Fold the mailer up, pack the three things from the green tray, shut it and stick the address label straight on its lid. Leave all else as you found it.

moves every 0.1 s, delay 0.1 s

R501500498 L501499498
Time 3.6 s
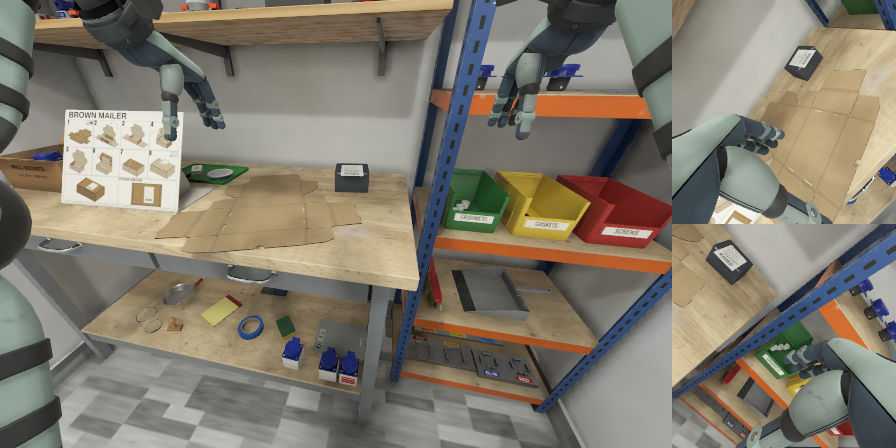C531 R560513339499600500524500597081t513490603i518589604m503590605r489590602e551520261 L448516348500600500476500403081t513510603i518411604m503411605r489410602e433521284 E514531

R501499498e501500502 L501498498
R501495498e501496502 L501494498e501496502
R501490498e500491502 L501489498e501491502
R501485498e500486501 L501485499e500485501
R500481499e501483503 L500481499e501482501
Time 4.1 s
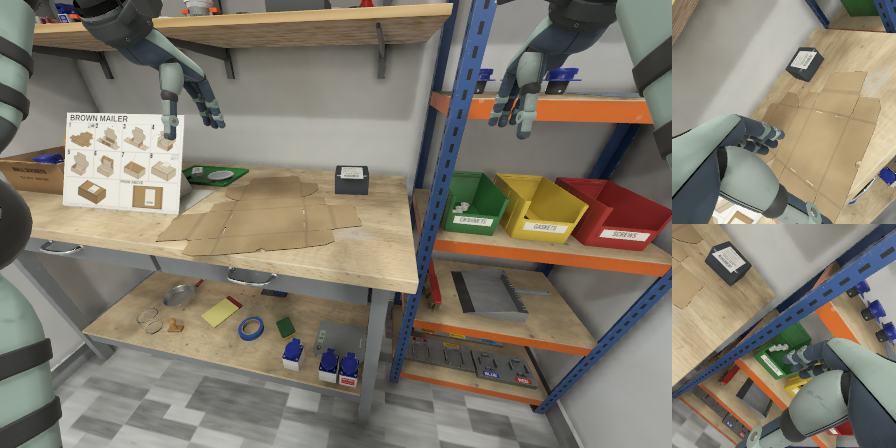C531 R560513338499600500524500597081t513490603i518589604m503590605r489590602e551521261 L449516348500600499476500403081t513510603i518411604m503411605r489410602e433521284 E514531

R501477499e503485508 L501476498e501480502
R501474498e508493518 L501473498e503480503
R501476498e506490514 L501476499e502481502
R502480499e502483503 L501479499e501481502
R500480498e500480500 L501479498e501481502
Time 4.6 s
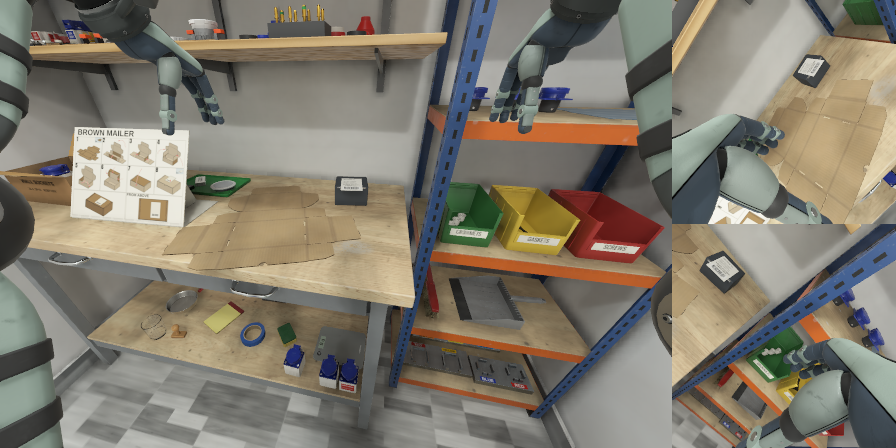C531 R560511338500600500524500597081t513490603i518589604m503590605r489590602e553525266 L448515348500600499476499403081t513510603i518411604m503411605r489410602e434522283 E514531

R500479497e501482502 L500479497e501481502
R501480497e499479499 L501480498e500481501
R502481498e500480500 L501480499e501480501
R500481498e500481501 L501480498e501481502
R501480499e502484504 L501479498e501482502
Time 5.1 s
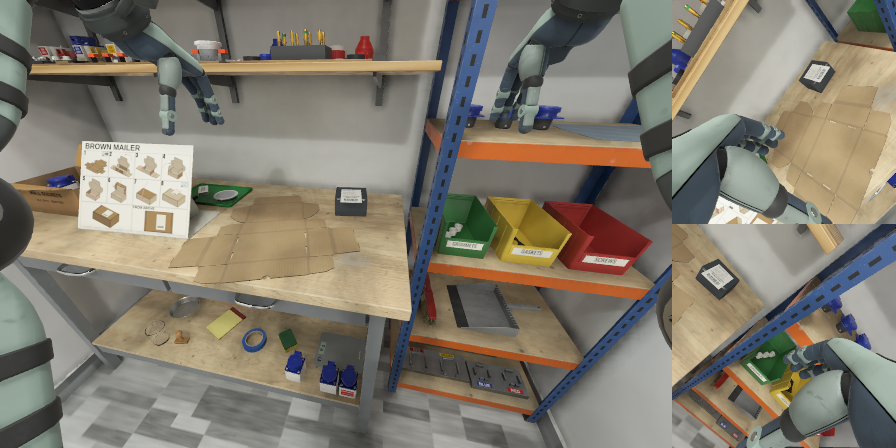C531 R560511338500600500524500597081t513490603i518589604m503590605r489590602e553524266 L448514348500600499476500403081t513510603i518411604m503411605r489410602e434521284 E514531

R501480498e499479500 L501480499e501480502
R501480498e499478498 L501480499e501480501
R500479497e501481502 L501479498e501480501
R501479498e502483504 L501478497e501481502
R501481498e500480500 L501479498e501481502
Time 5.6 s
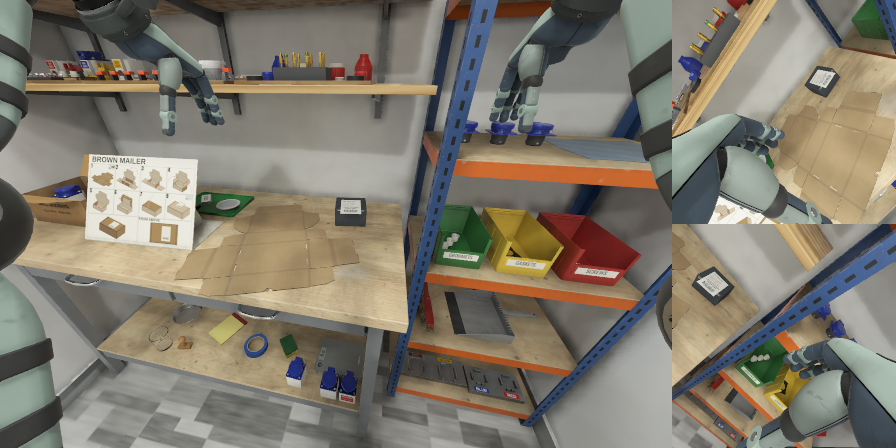C531 R560511338500600500524500597081t513490603i518589604m503590605r489590602e553524266 L448515348500600499476500403081t513510603i518411604m503411605r489410602e434522284 E514531

R502481498e499480500 L501480499e501481502
R501480498e499480500 L501480498e501481502
R500479498e501480501 L501479498e501480502
R500480497e500480500 L501479498e501480501
R501481498e499480500 L501479498e501481501
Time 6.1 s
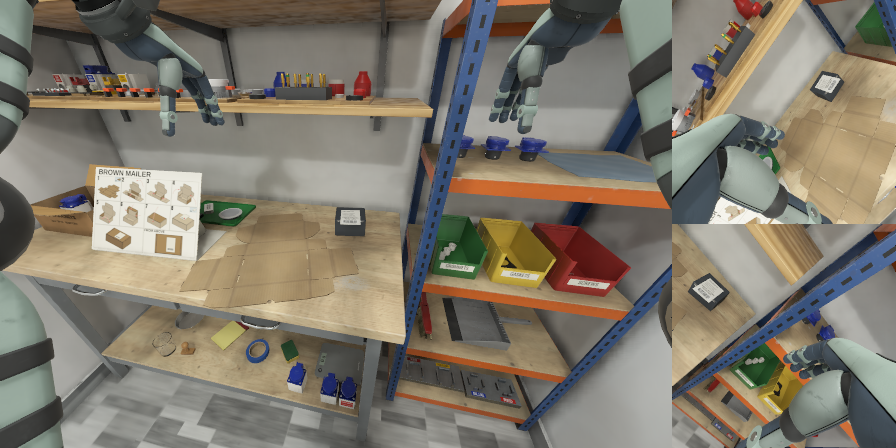C531 R560511338500600500524500597081t513490603i518589604m503590605r489590602e553524265 L448515348500600499476500403081t513510603i518411604m503411605r489410602e434522284 E514531

R501482498e497477496 L501481498e500481502
R501485498e495470488 L501485498e499480501
R501490497e496479491 L501490498e499486501
R501495497e499493499 L500494497
Re501501502
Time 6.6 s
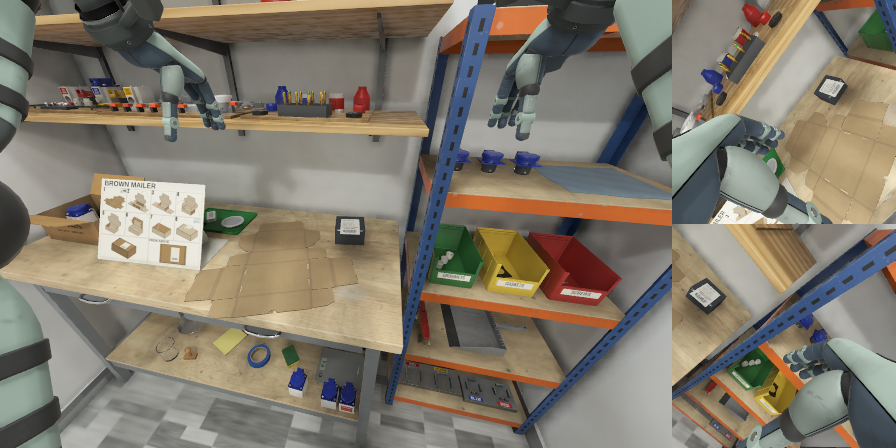C531 R560513338499600500524500597081t513490603i518589604m503590605r489590602e551520261 L448517348500600500476500403081t513510603i518411604m503411605r489410602e433521283 E514531

hold
hold
hold
R500500496 L501500498
R498509494501497501500 L500508500500504500500
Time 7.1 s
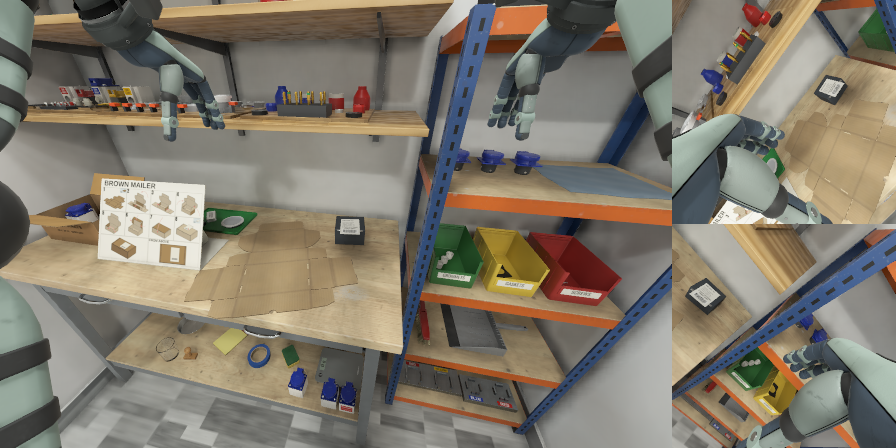C531 R560513339499600500524500597081t513490603i518589604m503590605r489590602e551520261 L448516348500600499476500403081t513510603i518411604m503411605r489410602e433520283 E514531

R495520493501493501500 L499516502500508500500e495503501
R492525491501491500500e507485470 L498520503500510501500e495503502
R491527490502490501500e515488475 L499523503500511501500e499498497
R492529490501490501500e523492479 L500525505499511500500e506491488
R491532490501489501500e531496483 L499526505499511500500e511489487
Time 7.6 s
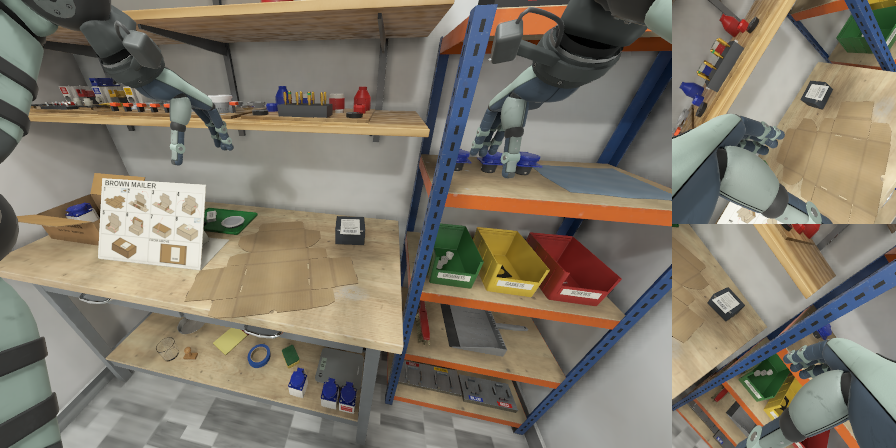C531 R556525336497600503509498600081t513490603i518589604m503590605r489590602e554513247 L448527351499600499461499408081t513510603i518411604m503411605r489410602e432521283 E514531

R488542488502485501500e545500483 L497533506500515500500e512493494
R484551485503482502500e554506484 L495542509500520500500e509499502
R480555485503480503500 L494547511500521500500e502504509
R478556485502479503500e549519500 L494548512500521500500e494509513
R479557485502479502500e544523507 L493548512500521501500e488513516
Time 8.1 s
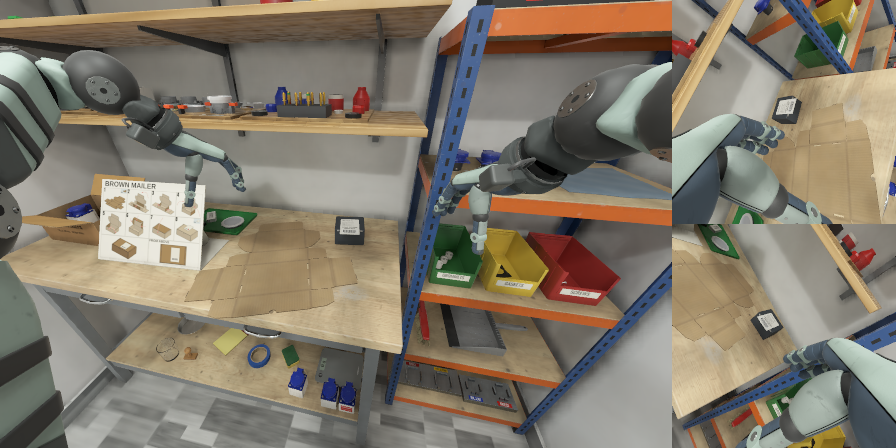C531 R546551330492600506478493597081t513490603i518589604m503590605r489590602e578514238 L444549357498600498433498426081t513510603i518411604m503411605r489410602e435518281 E514531

R480556485503480502500e537524509 L493548512500522501500e484517519
R480556484503480503500 L494547511501522501500e481521522
R480556484502480503500 L494546511501522501500e480526523
R481556484502480503500 L494546511500522501500e478530524
R481555485502480503500 L494547511500521501500e480535527
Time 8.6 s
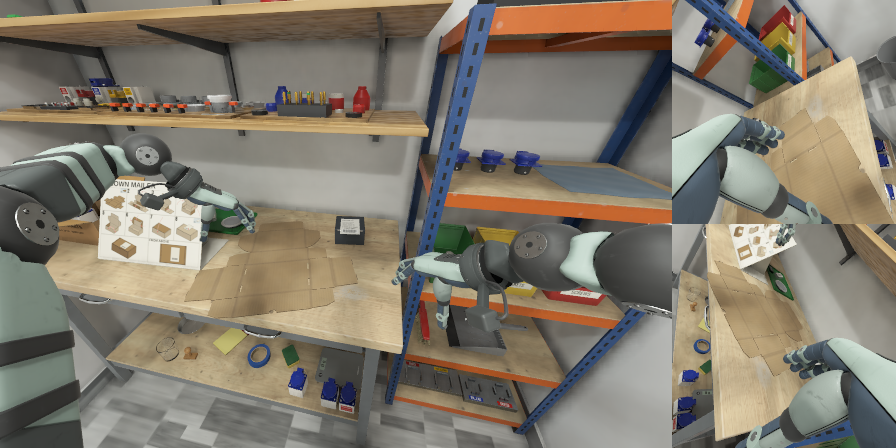C531 R535583322485599507444486582081t513490603i518589604m503590605r489590602e598527242 L440576363496600499408496460081t513510603i518411604m503411605r489410602e427528291 E514531

R481555485502480503500e509522524 L495547511500521501500e484543529
R482551486502481503500e505521525 L495544510500520501500
R487538489502486503500e502517521 L495533507500515500500
R492524491501491502500e501513515 L497520503501509500500
R496511494 L499508499501505500500
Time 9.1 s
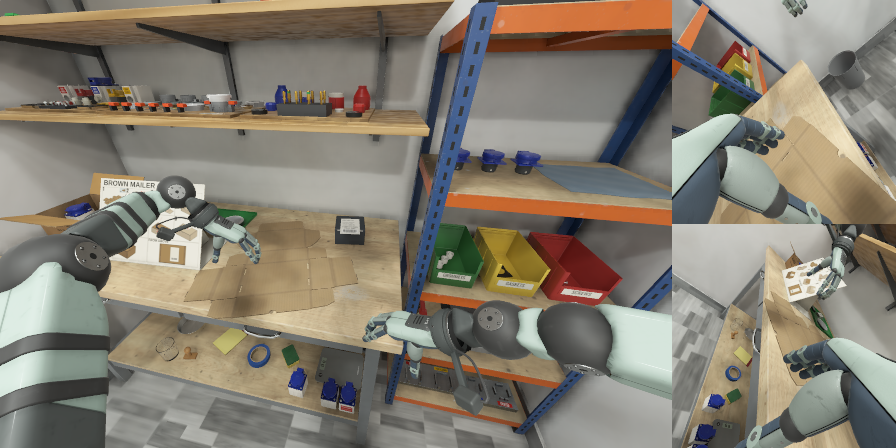C532 R526609316479598505422480559081t513490603i518589604m503590605r489590602e603538253 L437599369495600499400495493081t513510603i518411604m503411605r489410602e418549303 E514531

hold
R501499498500500500500
hold
hold
hold
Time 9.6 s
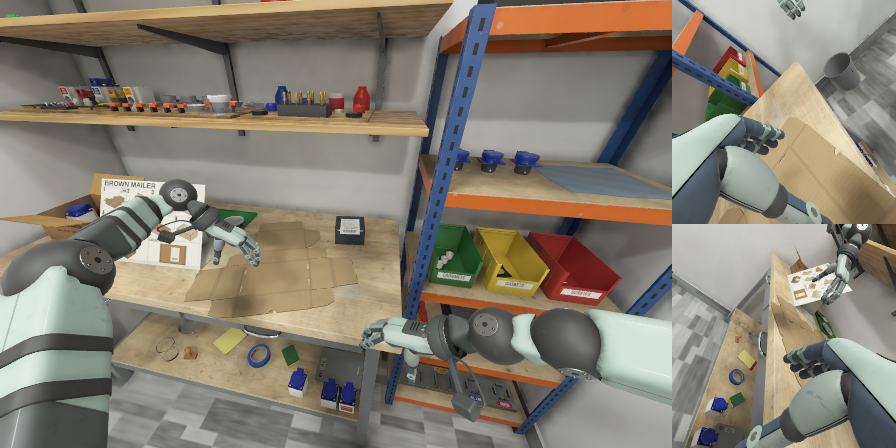C531 R525611315478598505421480557081t513490603i518589604m503590605r489590602e603539256 L437600369495600500400495496081t513510603i518411604m503411605r489410602e417552305 E514531

R502499499 L502499497
L503498497
hold
hold
hold
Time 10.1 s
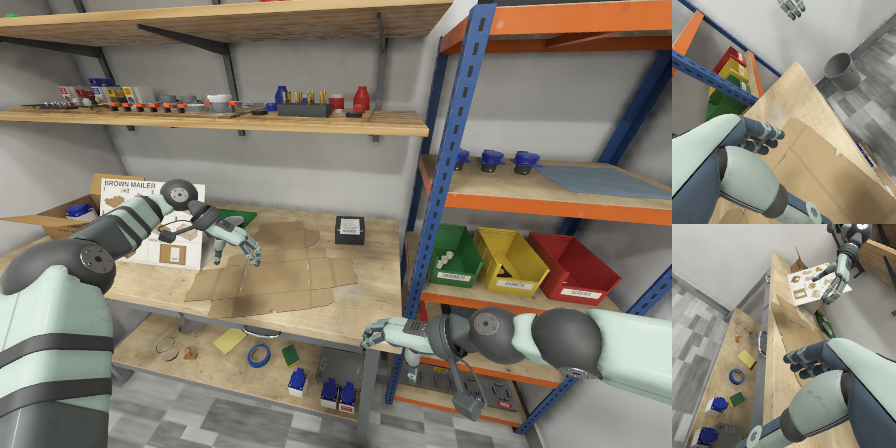C531 R525611315479598505421480557081t513490603i518589604m503590605r489590602e603539256 L438600369495600500400495496081t513510603i518411604m503411605r489410602e418552305 E514531

B500501500
B503508498
B508520496
R498500500 B514532493
B518542491
B521549489
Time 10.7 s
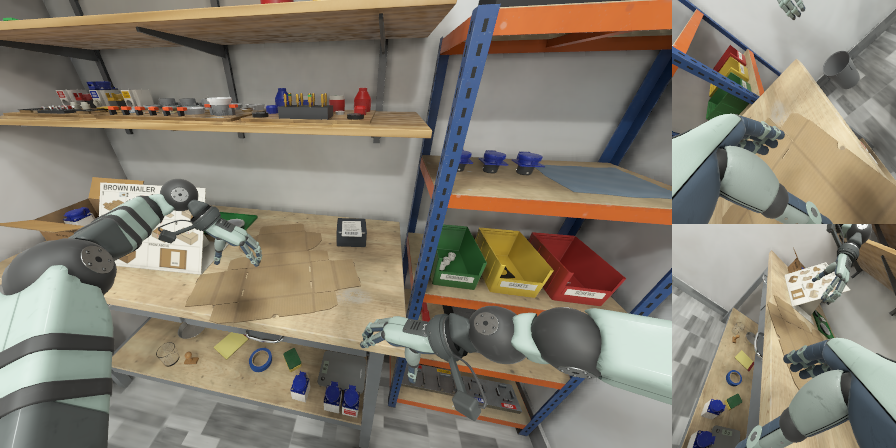C531 R525610316478597505421479557081t513490603i518589604m503590605r489590602e601540257 L437599370495600501400495496081t513510603i518411604m503411605r489410602e416552307 E514531

L498500499500500500500 B523554488
B523554488
L502498497 B521550489
B518543491
B514534492
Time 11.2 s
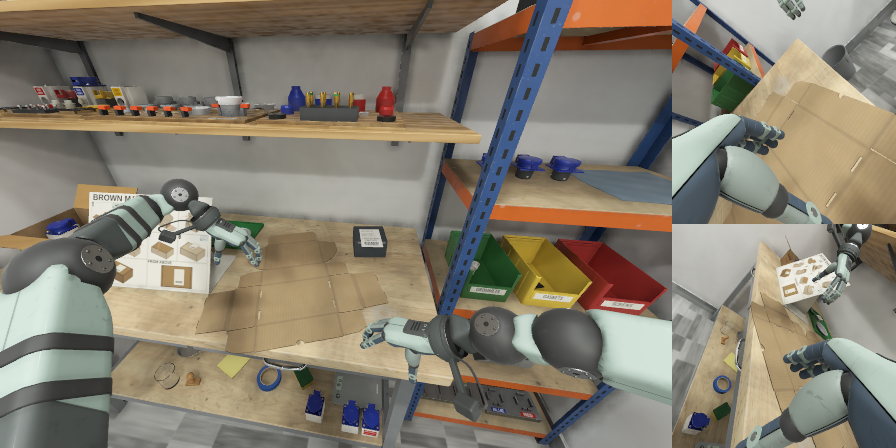C532 R526611315479598505421480557081t513490603i518589604m503590605r489590602e604539255 L438600369495600500400495496081t513510603i518411604m503411605r489410602e419551304 E514531

B510523494
B504510498
hold
hold
hold
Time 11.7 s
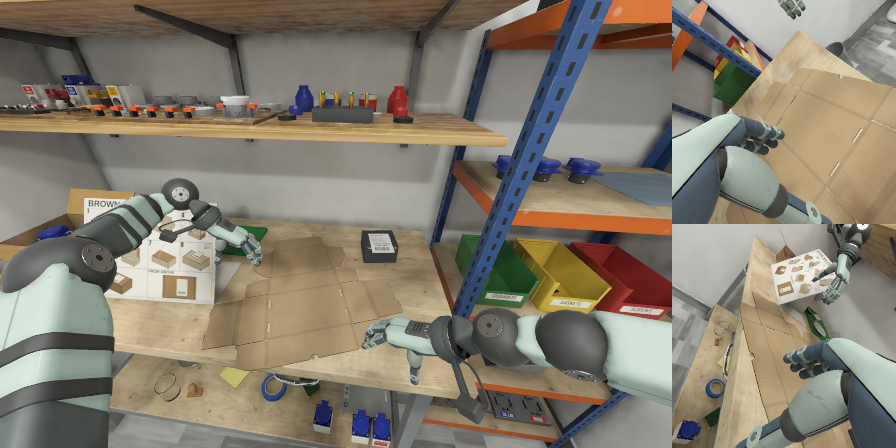C532 R526611314479598505421480557081t513490603i518589604m503590605r489590602e604539254 L439600369495600500400495496081t513510603i518411604m503411605r489410602e419551304 E514531

hold
hold
hold
hold
hold
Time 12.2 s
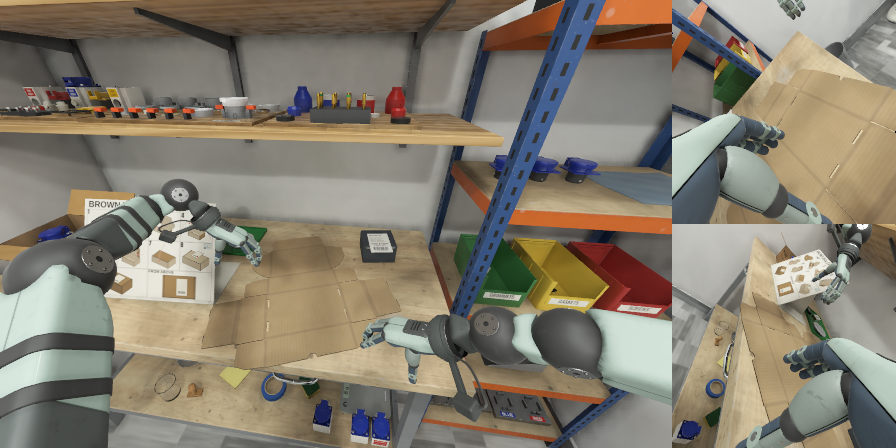C532 R525611315479598505421480557081t513490603i518589604m503590605r489590602e603539255 L438600369495600500400495496081t513510603i518411604m503411605r489410602e418552305 E514531

hold
E500501
E492514
E477541
E461571
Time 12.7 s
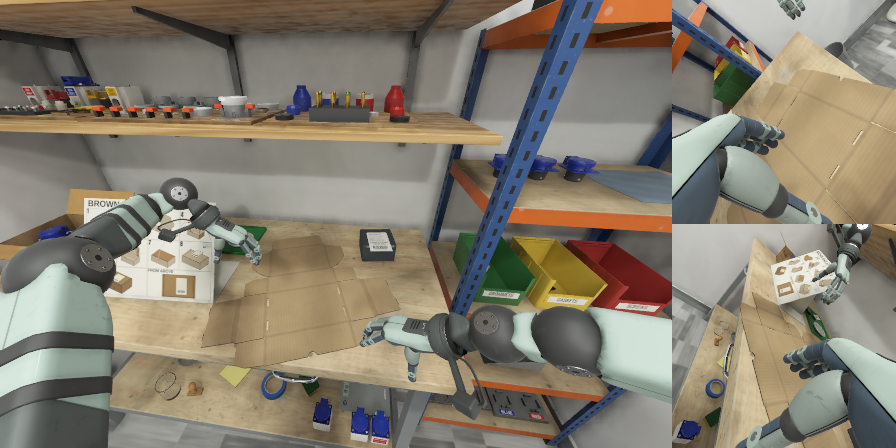C532 R525610315478598505420480557081t513490603i518589604m503590605r489590602e603539256 L437600369495600500400495495081t513510603i518411604m503411605r489410602e417551304 E514532

E452587
E455582
E469555
hold
hold
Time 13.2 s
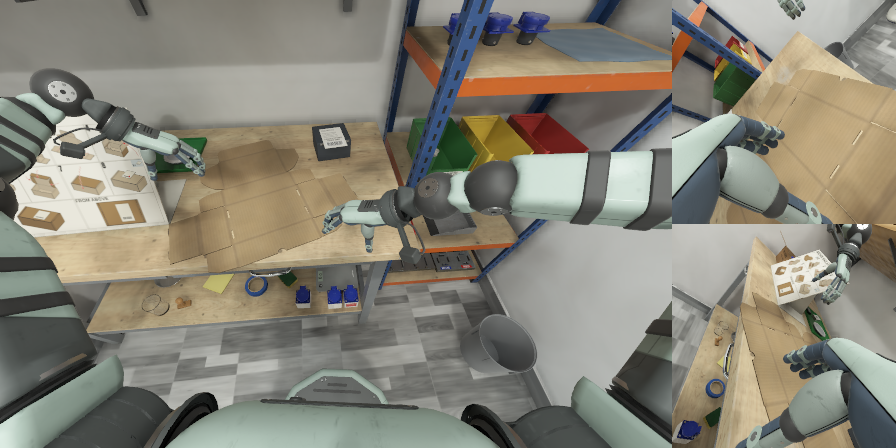C554 R505603322478598500410480538081t513490603i518589604m503590605r489590602e594532282 L408592355495600499404495473081t513510603i518411604m503411605r489410602e403544288 E501554

hold
hold
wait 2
Lt510505498i501494497m500493499r499494498
Lt516513494i501493497m500485495r498486494
Lt514516492i502494497m500485495r497486493
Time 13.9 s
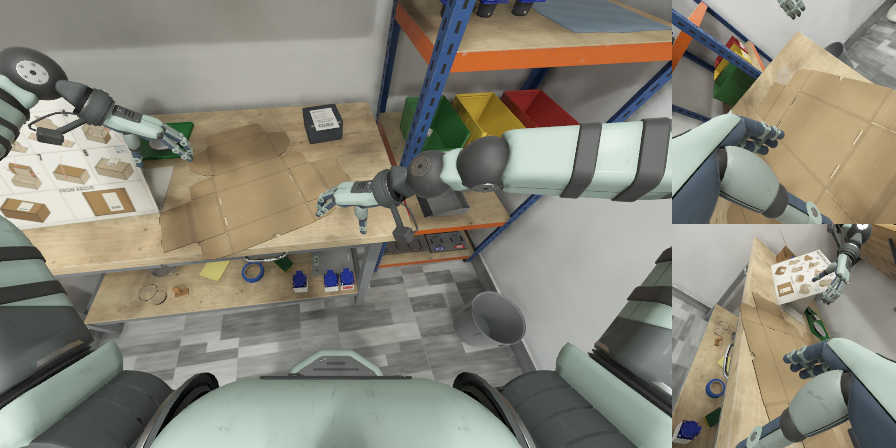C557 R503602323478598499409480536081t513490603i518589604m503590605r489590602e593531284 L405592353495600499404495471081t515511603i518410604m503409605r489408602e402543286 E500556

Lt512512492i502494497m500485493r498486492
Lt514507493i502494497m500486492r498487491
Lt515505493i501494497m500488493r499487490
Lt514502494i501494497m500492495r499490491
Lt515501493i500494497m500495497r499493493
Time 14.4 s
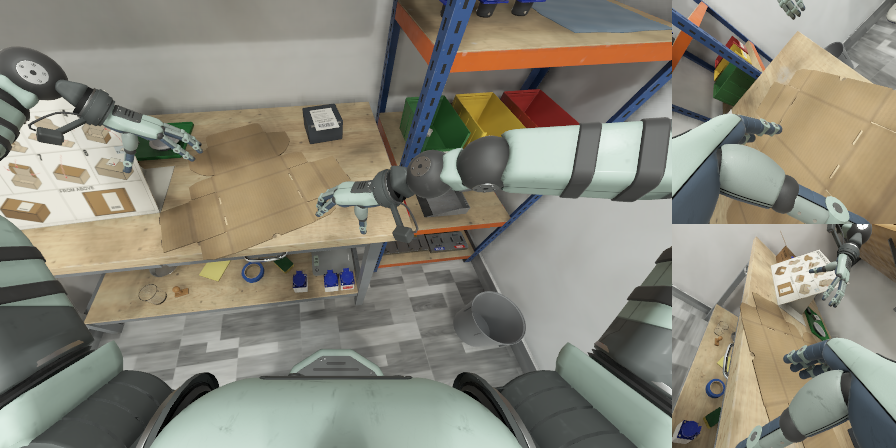C557 R503602323478598499409480536081t513490603i518589604m503590605r489590602e593531284 L405592353495600499404495471081t540525593i520404601m503385595r486385589e402543286 E500556

Lt515500493i500494497m501496498
Lt514499493i500494496m501496498
Lt514499491i501494496m500496498
Lt513501488i501494495m500496497
Lt512501488i501494495m500496496
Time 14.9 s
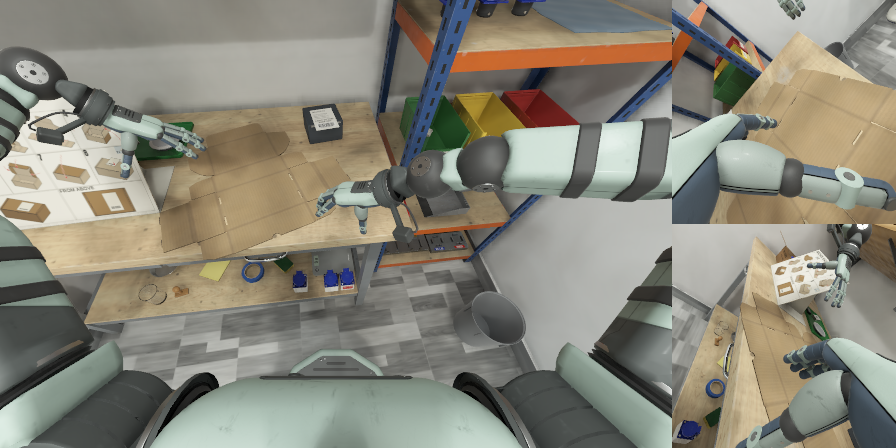C557 R503602323478598499409480536081t513490603i518589604m503590605r489590602e593531284 L405592353495600499404495471081t563521585i521395596m504377590r485379582e402543286 E500556

Lt511499490i501494495m500496496
L501499498t509498492i501492492
L501499497t509498491i501492492
Lt509499488i501493492
Lt509499486
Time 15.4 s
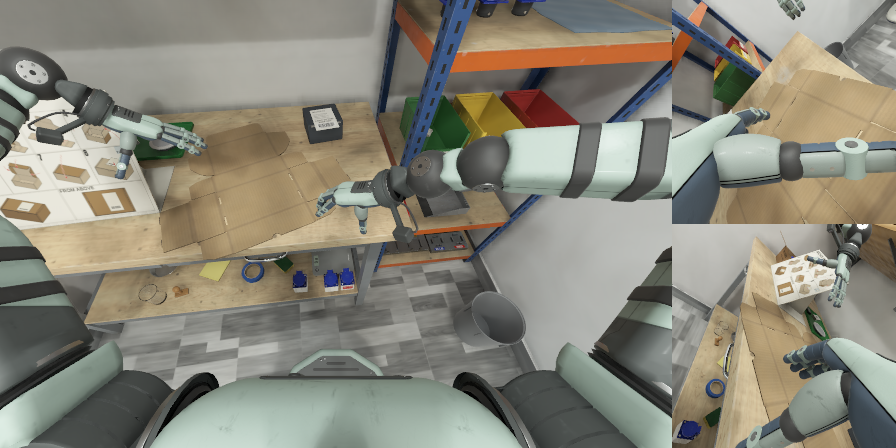C557 R503602323478598499409480536081t513490603i518589604m503590605r489590602e593531284 L405592353495600499404495471081t581516571i522384586m504372586r485379582e402543286 E500556

Lt508499484
Lt508497485i500499499
Rt516490495i501508496m500513496r499514494 Lt507496488
Rt515484492i502506497m500515495r498514494 Lt505496490
Rt513485491i502506497m500515494r497514493 Lt505496486
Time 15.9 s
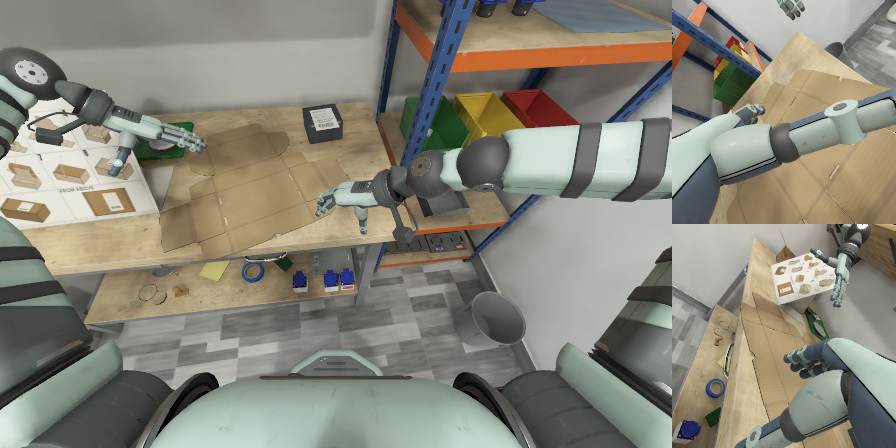C557 R503602323478598499409480536081t516487603i518590604m503593605r489593601e593531284 L405592353495600499404495471081t595509551i523380581m504372586r485379582e402543286 E500556

Rt511491494i502506497m500515493r497513491 Lt504497484
Rt511497496m500513493r498513490 Lt504495486
Rt511498496i501506497m501510494r499512490 Lt503495488
Rt513497494i500506497m501507496r499508493
Rt513499495i500506497m500505497r500505495
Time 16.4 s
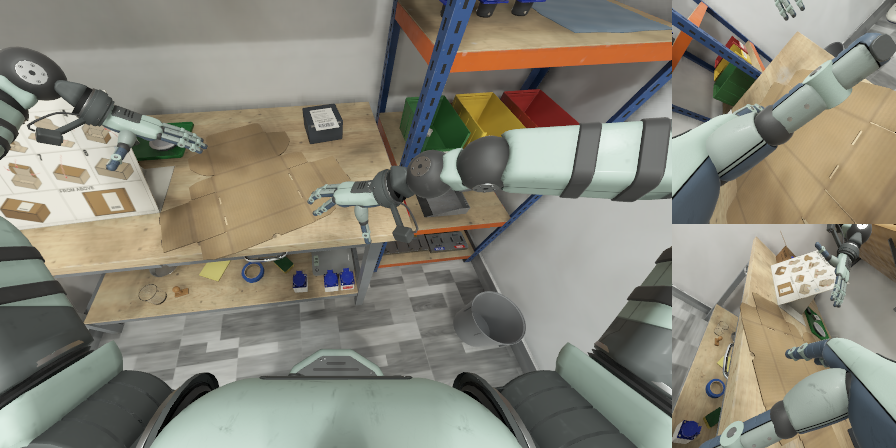C557 R503602323478598499409480536081t538474594i520595602m503616594r486616587e593531284 L405592353495600499404495471081t602499532i523379581m504372586r485379582e402543286 E500556

Rt513500494i500506496m500504497
Rt514499491i501506496m500504497
Rt514499490i501506496m500504498
Rt511501493
Rt509502494i501506496m500503498
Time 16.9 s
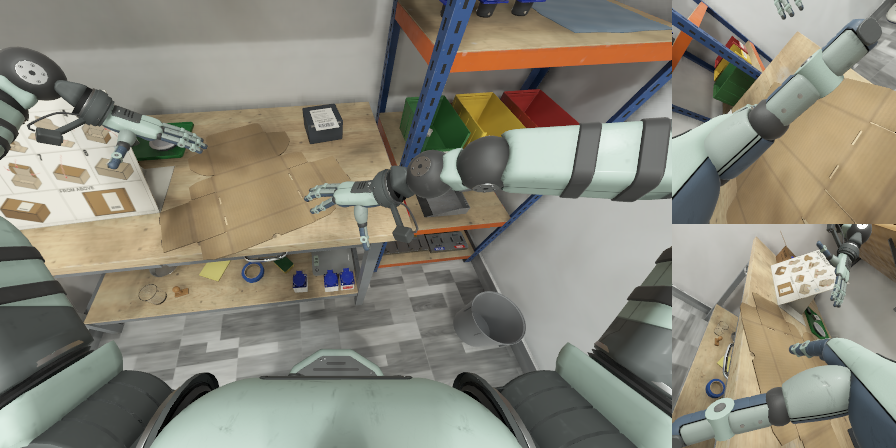C557 R503602323478598499409480536081t560475584i521602598m504624589r486621582e593531284 L405592353495600499404495471081t603495529i523379581m504372586r485379582e402543286 E500556

Rt509502494i500506496m500504497
Rt509503494i500505496m500503497
R501499498t509503493i500505496
Rt510503490i501505495m500501498
Rt510503490m500504495
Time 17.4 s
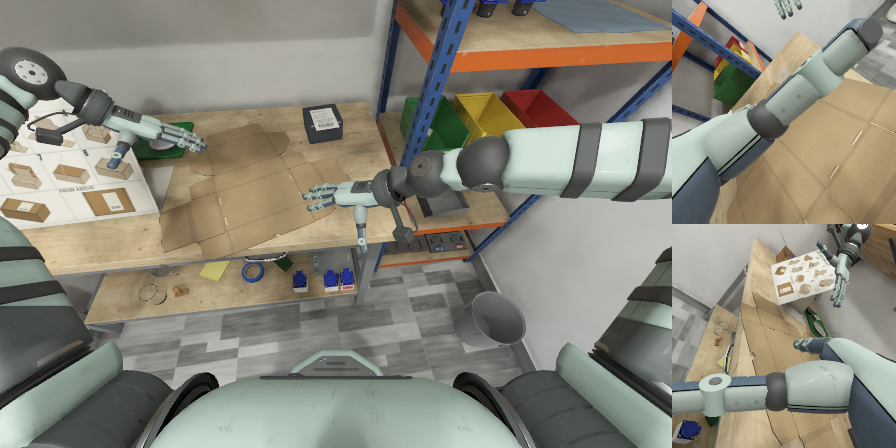C557 R503602323478598499409480536081t575479574i521609593m504627588r486621582e593531284 L405592353495600499404495471081t603496528i523379581m504372586r485379582e402543286 E500556

Rt509504490i501505495
Rt508503490
R501500500t507502488i500505495m500501498 L501500498500499500500
R502502504499503498500t507503488i500505495 L498503497499496501500
R503504509497507496500t506503488 L494507495498491502500
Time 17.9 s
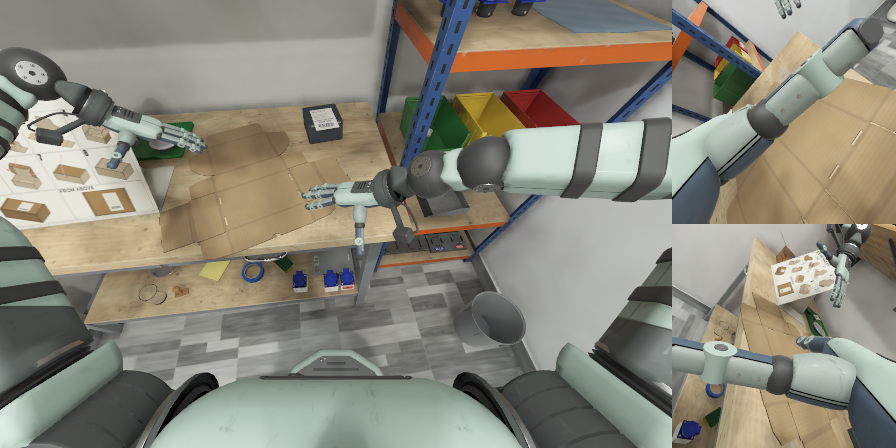C557 R503602323478598499409480536081t590487559i522613590m504630585r486621582e593531284 L405592353495600499405495471081t603496528i523379581m504372586r485379582e402543286 E500556

R504507517495511493500t506505488i501505495m500502497 L488513492496483502500e509484498
R505511524493514489500t506506487i501505495m500503496 L483518489494477503500e514479497
R506512527493517488500t505506488i501504495 L480520488493475504500
R506512528493517488500t504506487i500504495 L479520489493474505500
R506512529493517488500t503505486 L479520489493474505500
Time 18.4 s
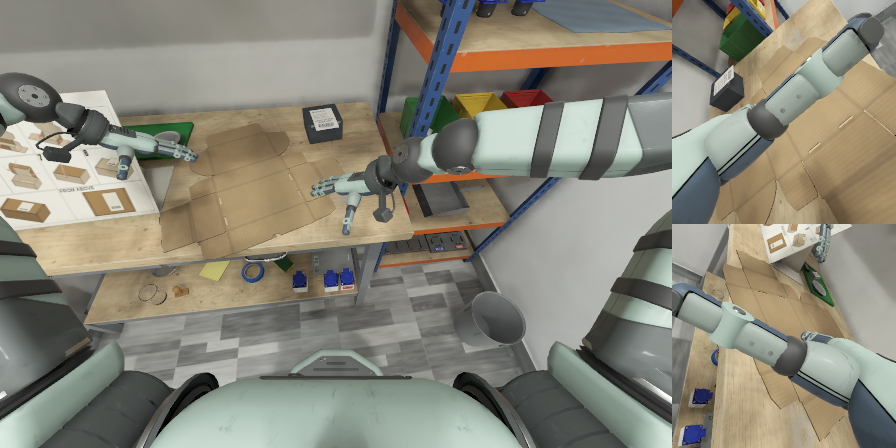C557 R505607333493599492418498557081t600496540i522619584m504629585r486621582e582527289 L397600349492599487420486442081t603497528i523379581m504372586r485379582e407535285 E500556

R507513528493517489500i500504495 L480520489494474505500
R506516523494514491500 L481522490494476505500
R505520517495511493500 L484524490494479504500
R503526509498506496500i500500499m500501498 L490530493496487502500
R502529503500502498500 L496533497499494501500
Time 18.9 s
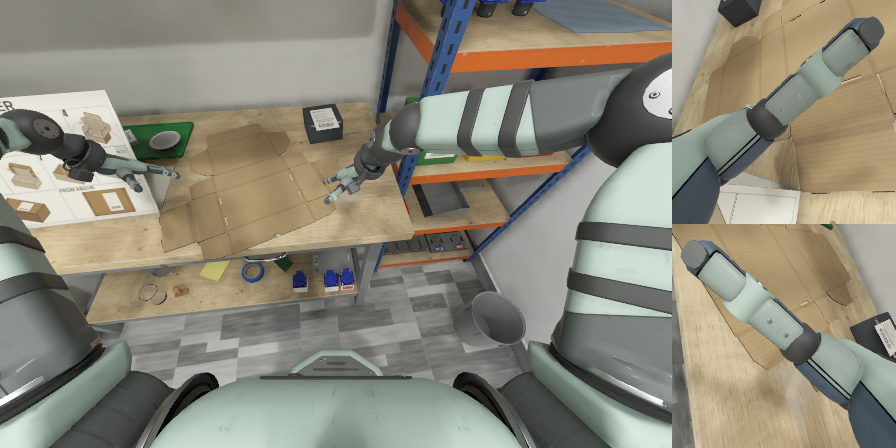C557 R509616347507597478438522576081t603501527i522622580m504630585r486621582e566529296 L385613343494596472457472414081t603497528i523379581m504372586r485379582e414532287 E500556

R501523499 L500528498500498501500
R501515498i501502497 L501519498
R501507498 L502509498
hold
Rm500503496
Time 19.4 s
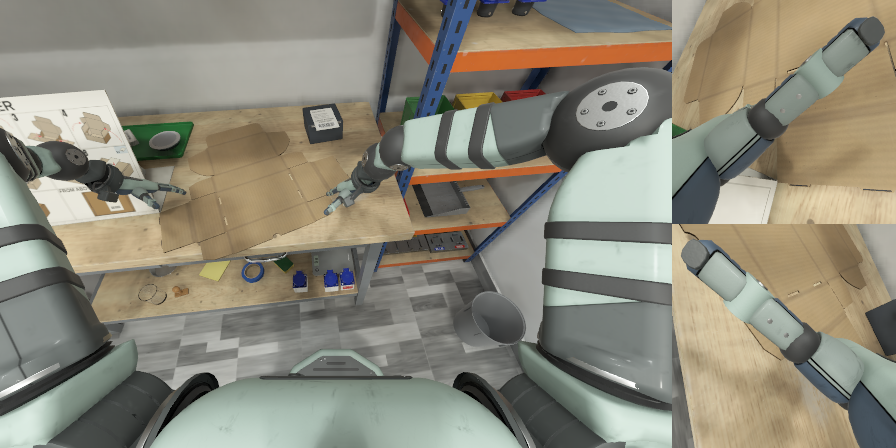C557 R509627348509597478440523577081t603502527i523620582m504629586r486621582e563534300 L384626341494595470462470413081t603497528i523379581m504372586r485379582e413537291 E500556

R501500499
R501500499
Rm500502498
L501499500
hold
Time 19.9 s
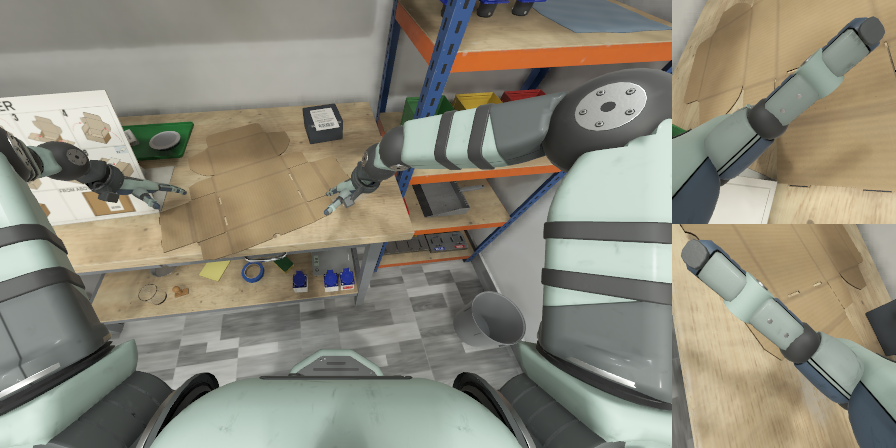C557 R509627348509597478440523577081t603502527i523620582m504630585r486621582e563535300 L384626342494595470462470413081t603497528i523379581m504372586r485379582e413538291 E500556

Rm500499502
Rm500498502
Rm500499501
Rm500502498
R501501499 L501500499
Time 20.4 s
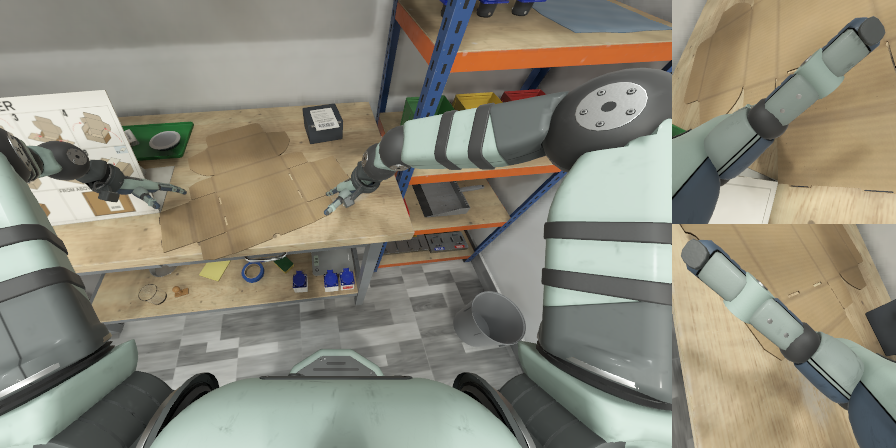C557 R509627348509597478440523577081t603502527i523620582m504628587r486621582e563535300 L384626342494595470462470413081t603497528i523379581m504372586r485379582e413538291 E500556

R501505499 L501504499
R501511498i500502497m500499500 L501510498
R501515498m500498501 L501515498
R502515497500500501500m500499501 L500516497
R504513496 L498512495
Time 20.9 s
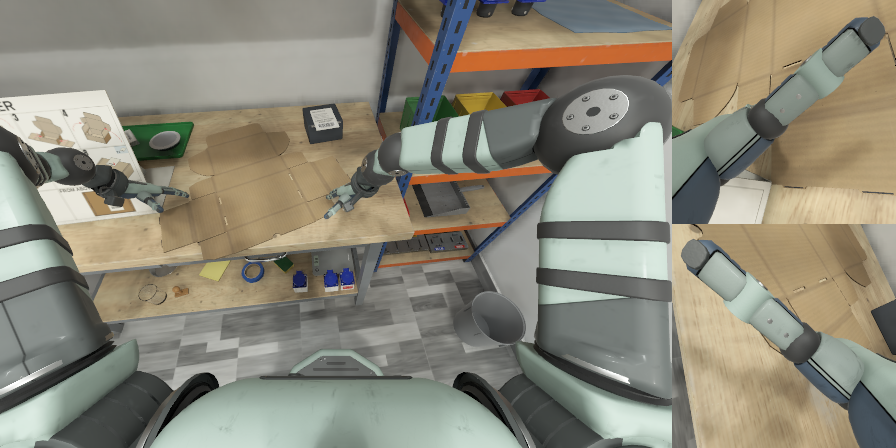C557 R509632348509597478440523577081t603502527i523620582m504629585r486621582e563537302 L384630342494595470461470413081t603497528i523379581m504372586r485379582e413540293 E500556

R504509494 L500508492
R502508493i500503496m499497504e501507504 L504505492
R502507493498499499500i500504494m499493508e501506503 L510504491500499500500m500503505
R507505491i501504494m500490511r500500501e503503501 L516503486499498500500m502504506
R514504489497497498500i502504495m502489513r500499502 L521501480498498500500m504506508
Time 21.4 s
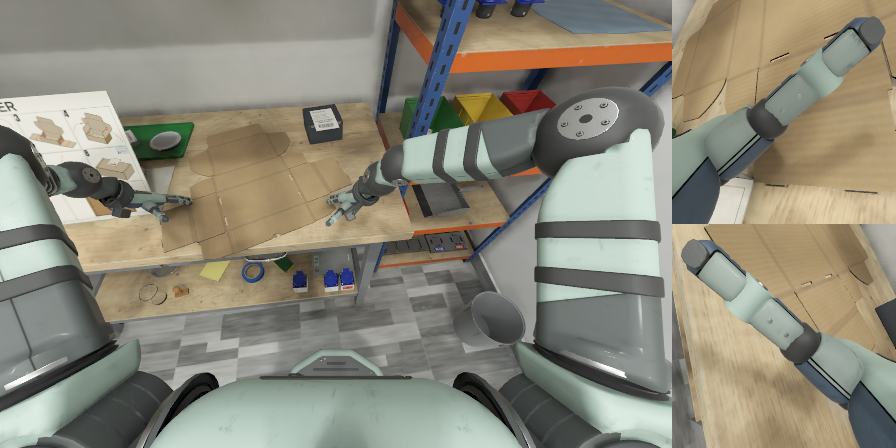C556 R509636347507598480440520577081t603502527i522623579m502633580r485622581e565540303 L385635339494596472462472412081t603497528i523379581m502368581r485378582e413541294 E500556

R521504487497496498500i502504495m504489513r500497504 L524501475498498500500m509511513r501500501
R524505486497496498500i500499501m505488513r500496505 L526501472498497500500m512509511
R525505486496495498500i499496505m506488513r499498502 L527501471497497500500m512507508
R524505487496495498500i499498503m506489512r499502497 L527502472497498500500m512503503
R524505487496496498500m505488512r498504494 L527503473497499500500m512498497r499499499
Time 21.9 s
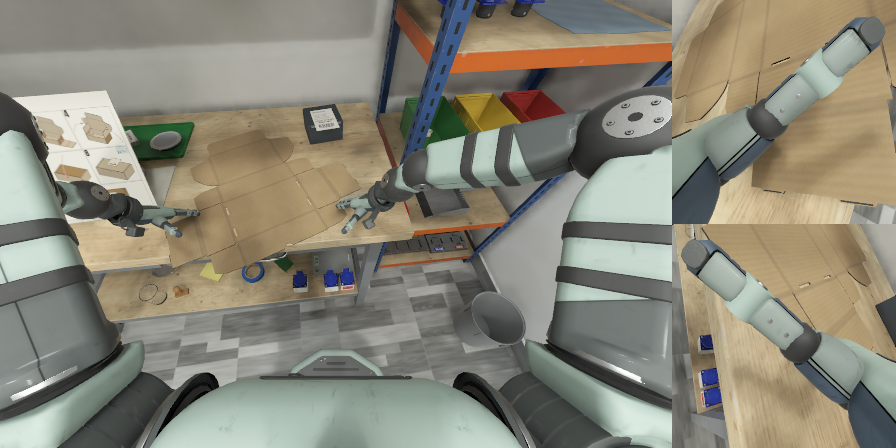C556 R519636342508598481435519574081t603502527i523622579m504631583r485621583e574538300 L396634327496596473469473409081t603497528i523379581m501370585r486378582e424531293 E500556

R524505487496496498500i500502497m504489512 L528503473497498499500m512496494
R523505486496495497500m502489511r499504494 L528502473497498499500m512496493
R523505486496495497500i500500499m500490510r500504495 L528501473497499499500m512497493
R523505486496495498500m499492509r501502497 L528500474498499500500i500501501r500497496
R520505487496495498500i500502497m498490511r501500500 L525500477498500500500i499502502r501496494
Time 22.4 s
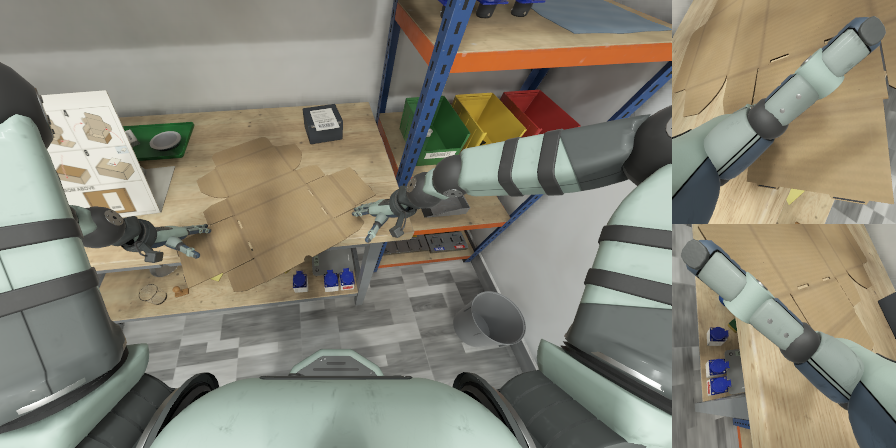C557 R530636337509598482431519570081t603502527i523621581m504631583r484624579e584536295 L409635313499596471476472407081t603498528i523379580m503366578r484377580e433525291 E500556

R516505490496496497500i501504494m500488512 L520500483498500499500i499502503m510499497
R510504493m501488512 L511501490i499502503m503500500r500501500
R506504495i501504494m501488512 Li500503504m492502504r500501502
Ri500502497m501488512 Li502503504m488505508r499501501
Ri500500499 Li503503503m488509512r500499499
